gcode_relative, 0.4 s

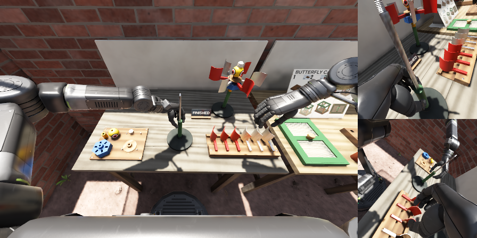R 345 -338 252, -1 0 -100, 1 100 0, 34, tips 15 22 124, 21 72 125, 4 71 125, -12 72 122, -28 74 109. L 429 -3 155, -25 -31 -92, -79 61 1, 28, tips 15 -25 125, 21 -68 126, 4 -68 126, -12 -69 122, -28 -71 110. Base. Head 0 50. Camera 70 -2 613, 64 0 -77, 0 -100 0

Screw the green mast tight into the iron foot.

T1 G91 G1 X-0.3 Y0.0 Z0.1 A0.0 B0.0 C0.0 S34.4
T2 G91 G1 X-1.7 Y0.1 Z-0.3 A0.0 B0.0 C22.4 S27.6
